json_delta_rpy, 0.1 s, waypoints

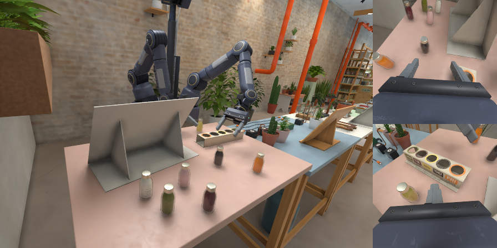R 343 199 75, 25 80 -55, 96 -29 0, 0. L 527 330 118, 57 -53 -63, -68 -73 0, 82. Base. Camera 1294 114 403, -94 3 -33, 0 100 9

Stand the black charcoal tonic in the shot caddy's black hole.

{"right": {"position": {"x": -0.8, "y": 0.7, "z": -0.3}, "rotation": {"roll": 0.1, "pitch": 0.4, "yaw": -0.1}}, "left": {"position": {"x": 31.6, "y": -6.4, "z": 5.5}, "rotation": {"roll": 0.8, "pitch": 0.5, "yaw": 2.6}}}
